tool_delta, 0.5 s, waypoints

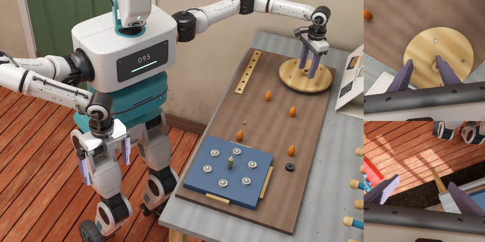R -187 1132 982, 0 100 0, 79 0 61, 128. L 561 1210 1620, 0 100 0, -37 0 93, 60. Base. Camera 1312, 3 68 73, 100 -4 0

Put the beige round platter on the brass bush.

R500500500 L464536510500499500500 B500500500
